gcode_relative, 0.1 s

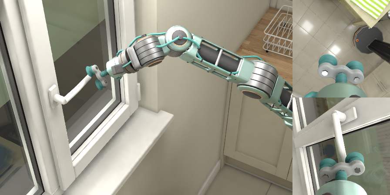R 483 -801 1607, 37 -76 -53, 5 -56 83, 40. L 551 258 1512, 3 -9 -100, -88 -47 1, 40. Camera 1315 -112 2490, -63 -39 -67, -51 86 -2

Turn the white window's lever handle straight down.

T1 G91 G1 X2.7 Y-8.5 Z-5.9 A0.0 B0.0 C-2.2 S40.0
